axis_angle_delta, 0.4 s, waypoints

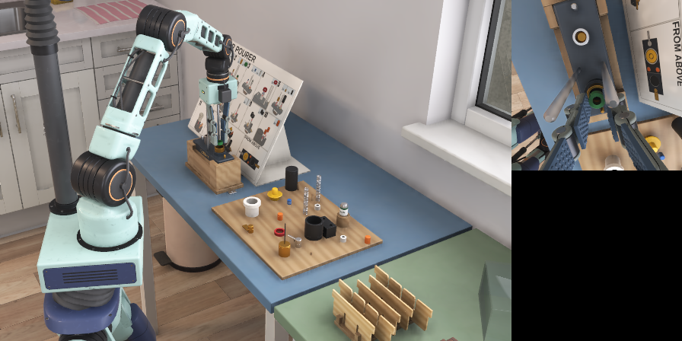R 322 467 144, 0 1 -100, 91 40 0, 20. Base. Camera 188 -1323 1001, 12 87 -48, 99 -13 1

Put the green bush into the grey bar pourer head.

position: 0.0 0.0 -0.4; gripper: 1.5
